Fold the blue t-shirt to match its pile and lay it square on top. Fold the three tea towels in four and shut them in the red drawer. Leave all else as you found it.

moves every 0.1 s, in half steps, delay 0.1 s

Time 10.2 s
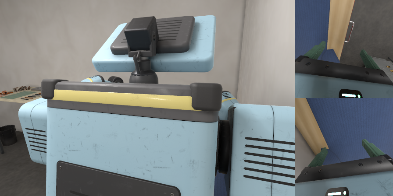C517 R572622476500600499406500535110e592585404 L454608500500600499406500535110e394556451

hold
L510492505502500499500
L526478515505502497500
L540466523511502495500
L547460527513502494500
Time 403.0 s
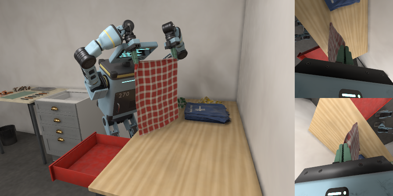C517 R481532532518595476442530576003e409519522 L546532582518595476558470424003e567524650

hold
hold
hold
hold
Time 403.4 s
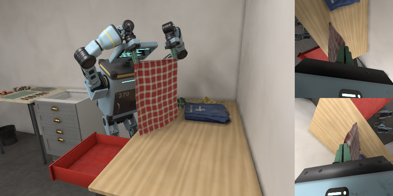C517 R481532532518595476442530576003e409519522 L546532582518595476558470424003e567524650

hold
hold
R502520499502500499500 L500522500
R505540497 L503542498
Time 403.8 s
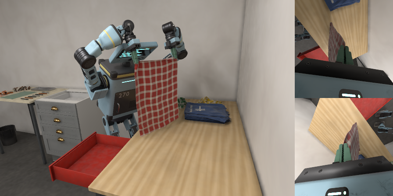C517 R481532532518595476442530576003e409519521 L546532582518595476558470424003e568524651

R514544484 L514544484503500501500
R523536469 L523538469
R535530453500500500500e514516492 L536532455500500500500
R543528441497500499500e519514493 L544528442496500498500
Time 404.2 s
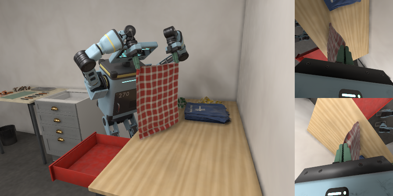C517 R485541527518596477442529576003e411524518 L550542577518596477558471424003e571529648

R549528435495500496500e523518491 L550528436495500496500
R553532433491500494500e520522490 L553532433491500494500
R552540431489500493500 L553540433488500491500
R551544434488500491500 L552544435488500491500e508524486
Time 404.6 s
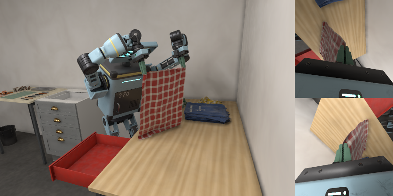C517 R496548513521594473443534575003e416529516 L561549563521594473557466426003e572534642

R547552439487500489500 L548552440489500490500
R541558444488500491500 L544558445489500490500
R539564448489500490500 L539564448488500491500
R540566450489500490500 L539566453488500491500
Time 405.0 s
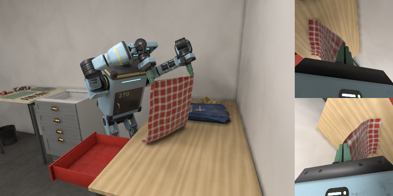C517 R505559501526590466445543572003e418534514 L570559551526590466555457428003e573538639

R538566451488500491500e504532488 L539566453487500489500
R538566451487500489500 L541566452487500489500
R537566449487500489500 L538568451487500489500
R537570449487500489500 L538570451487500489500e504532488
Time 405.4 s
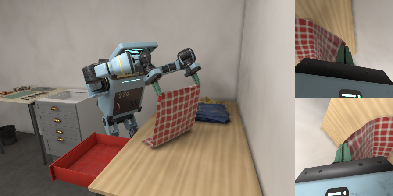C517 R514573491532585458449553568003e420542511 L578574540532585458552447432003e575547637

R539570448487500489500e514540492 L540570450487500489500e501514497
R538570451487500489500e509518499 L541566452487500489500e503540482
R538562451485500488500e518538496 L539562453487500489500e502550476
R538568451487502489500 L539572453487500489500
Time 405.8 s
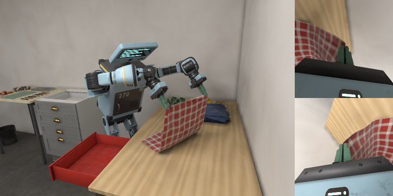C517 R523591478539577449454564561003e425553509 L588591528539577450547437438003e576557632

R537566449485502488500 L538564451485500488500
R536562452484500489500 L537564454485500488500
R535558453484500489500 L536558455484500489500
R535558453485500488500 L537558456484498489500
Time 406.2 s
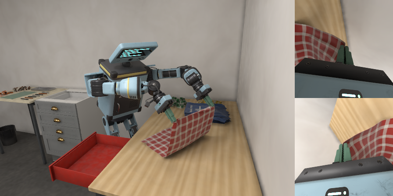C517 R531605468545568442459573554003e431564509 L596606517544568442541427445003e575567626

R535558453484500486500 L537558456483498487500
R533556454483500487500 L537556456483500487500
R533552454483500487500 L537554456483500487500
R531546458484500489500e540542523 L533548461485500488500
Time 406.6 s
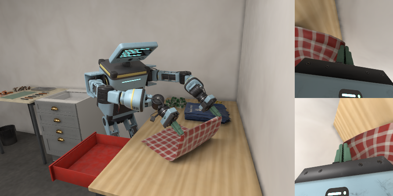C517 R539618458550557435466582545003e438575512 L603618507550557434534418455003e571577619

R518530475490502492500e527524517 L520528476490500492500
L507508493
hold
hold
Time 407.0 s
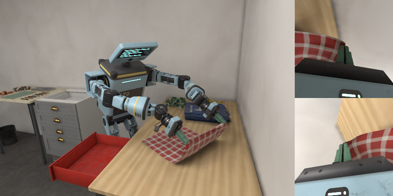C517 R542623453553550431470586540003e442578514 L607624503552550431530414460003e569581616

hold
R487486513503500505500 L491484515504498502500
R474468530508500509500 L478466532509498506500e522464529
R469460538510498508500 L470458539510498508500e523458533
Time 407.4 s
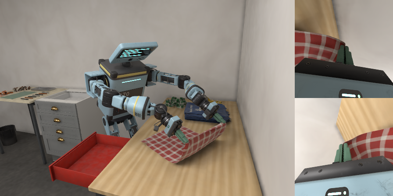C517 R540621455551553432468585542003e438575512 L605621505552552433532415458003e571577620

R467468539510498508500 L469466542510500508500e521466534
R467476539510500508500 L470476539511500507500
R467480539511500510500 L470480539511500507500
R464486541510500508500 L468486543510498508500
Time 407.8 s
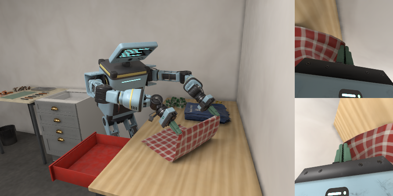C517 R533615464549560437463580548003e430568509 L598615514549560437536420452003e575571627

R464488545510502508500 L467486546510498508500
R463490546510502508500 L464488548510500508500
R463490546510500508500e470474493 L464490548510500508500
R463494546510500508500 L464494548510500508500
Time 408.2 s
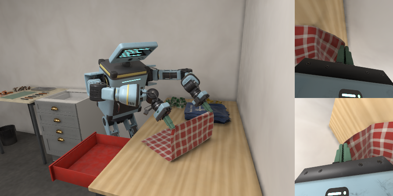C517 R526612473545567441459575553003e425566507 L591612523546566441541425447003e577569632

R462496549510500508500 L464496548510500508500e509480530
R462500549510500508500 L464500548510500508500
R464502548509500506500 L463502546510500505500
R465510547511502507500 L464508548510498505500
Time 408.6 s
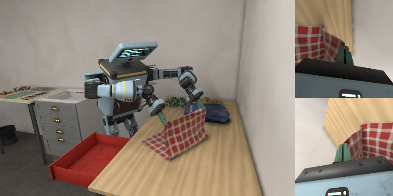C517 R517611485541573446455568558003e418562505 L582611535541573446545432442003e580566640

R465514547511502507500 L464510548510498508500
R465518547510500508500 L465516547510500508500
R465522547510500508500 L465522547510500508500
R465524547509500506500e487496498 L465526547509500506500
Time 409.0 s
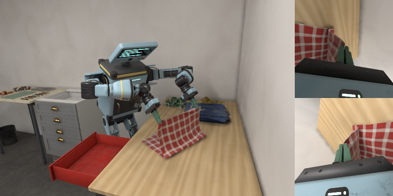C517 R511613494538578451452562562003e415562505 L576613544538578451548438438003e581566644

R465526547506500506500 L466526544508500505500
R466528544506500506500 L466528544506500506500
R465534542506500506500 L465532542506500506500e504506518
R467540541505500504500 L467538541505500504500e503506517
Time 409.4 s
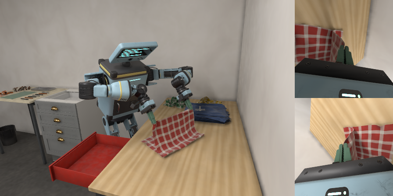C517 R502620506534583455449556566003e411563504 L567620556534583455551444435003e582568650

R467544541504500502500 L467542541504500502500
R469546542504500502500 L469546542504500502500
R468554540 L470554539504500502500
R473556536501500502500 L473556536
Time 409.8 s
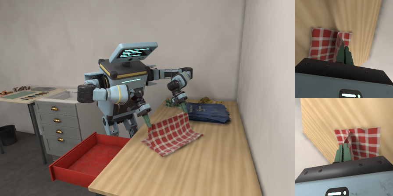C517 R495630515532585458448553567003e410569503 L560630565533585458552447433003e583572653

R475558532501500502500e499526498 L475558532
R477562531 L477564528
R477566528 L480568524
R481570523 L484570519
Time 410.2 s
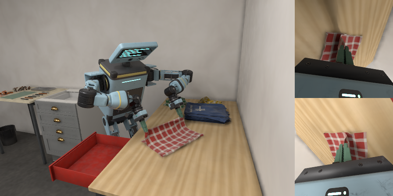C517 R490641522532585458448553567003e410574503 L555641571533585458552447433003e583578655

R486564516 L488566515e495528496
R492540510 L495542510e498514497
Le500504500
hold
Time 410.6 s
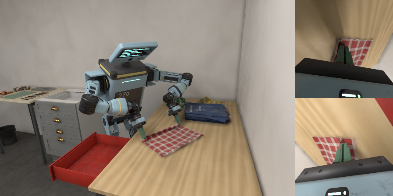C517 R487654525532585458448553567003e411583504 L552654575532585458552447433003e582584654

hold
hold
R514474484 L512474485503500501500
R526448470e502460496 L524446471
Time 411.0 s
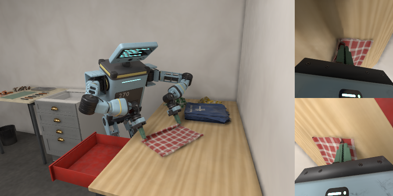C517 R487654525532585458448552567003e411582504 L552654575532585458552447433003e582583654

R531440462e502450496 L529438463
R531444462503500501500e501460497 L527444464
R533448461 L531448462
R533450459500500500500 L532450460
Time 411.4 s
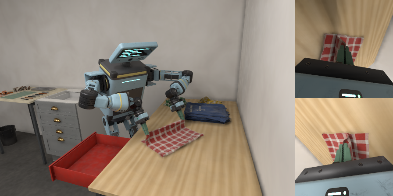C517 R493642518532585459448552568003e411574504 L558642567532585459552448432003e582577653

R534450456 L532450457
R536450455499500498500 L534452456
R536452455498500497500 L536454455497502499500
R536454452496500498500 L536456452496502498500
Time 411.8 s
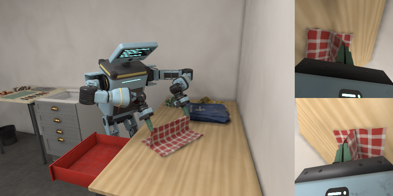C517 R502630507532585459448552568003e413567504 L566630557532585459552448432003e582571648

R538460451496500498500e516478504 L538460451496500498500e494478475
R537466449496500498500e518478506 L540466450496498498500
R537478449496500498500 L541478452495500496500
R540486447495500496500 L540488450495500496500
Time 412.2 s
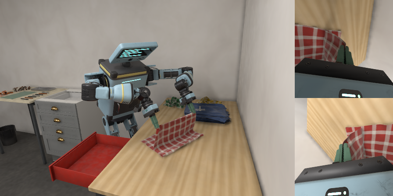C517 R509622497533584457449555566003e416564505 L574623547533584457551446434003e581567643

R543496443495500496500 L544496445495500496500
R547498439492500495500 L548498440494500494500
R549500438491500494500 L550500439493500493500
R547498439491500494500 L546500441491500494500
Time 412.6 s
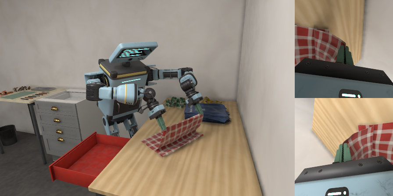C517 R520621483536581453451559564003e425566507 L585621533536581453549441436003e578569633

R537500449491500494500e530506510 L538500451492500495500
R524500467 L529500466494500494500
R506498491 L508500490498500497500
R487500517503500501500 L491500515501500502500e505492509
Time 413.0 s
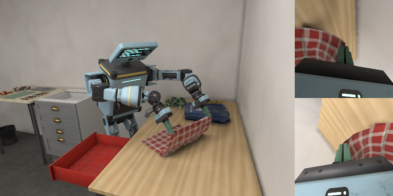C517 R527621474539577450453564561003e429567508 L592621523539577450546436438003e576571628

R467500539505500504500 L472500538505500504500e511486526
R458500554509500506500 L460500553508500505500
R453500561509500506500 L455498560509498506500
R451504562509500506500 L451502562510498508500
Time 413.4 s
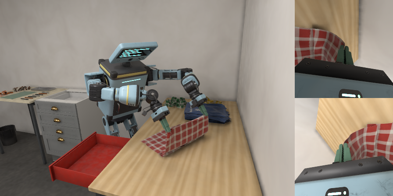C517 R520621483537580453451560564003e422566506 L585621532537580452548440436003e579568635

R453506557506500506500e470488493 L454506559509500506500
R458512554506500506500 L458512554
R461522552506500506500 L461522552505500504500
R460534550505500504500 L462532549505500504500e506504525
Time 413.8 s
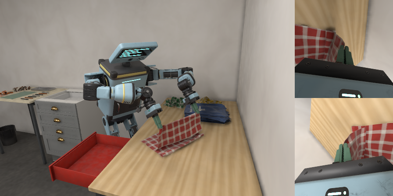C517 R510622496534584457449555566003e416565505 L575622545534583456550445434003e581569643

R460540550504500502500 L461538547505500504500
R461542547 L463540546504500502500
R464544545501500502500 L465546547
R466548544 L468548543
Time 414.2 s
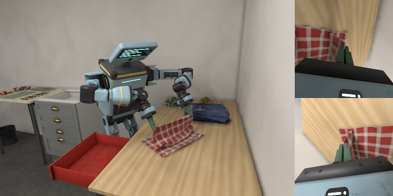C517 R502630505533585458448553567003e413568504 L568630554532585458552447432003e582571647

R468554543e497522499 L468554540
R468558540 L470558539
R473558536 L474560535
R475558532 L477560531e497526507
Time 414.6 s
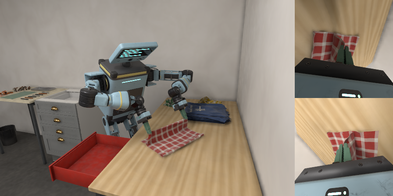C517 R495641515532585458448553567003e411573504 L561641564532585459552448432003e582577651

R479558527496500498500 L481558526496500498500e497526507
R483552522492500495500 L485552518494500494500
R489532513 L491532512495500496500
R498510504 L498508504
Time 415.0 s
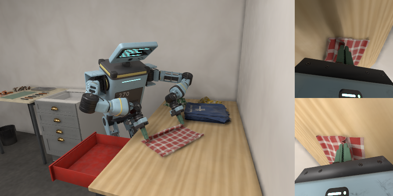C517 R490655522534583456449556566003e412583504 L556655570534583456551445434003e582585653

L500500500
hold
hold
R497496502498500497500 L496496505499500498500
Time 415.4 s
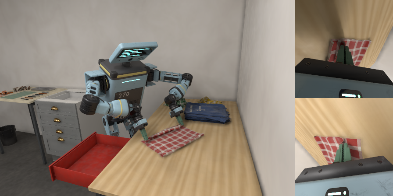C517 R490655522534583456449556566003e412583505 L556655570534583456550444434003e582585653

R493492507494500494500 L491494512495500496500
R488494512494502494500 L489496516494500494500
R489498513495502496500 L486498516495500496500
R489502513495500499500 L486500516496500498500
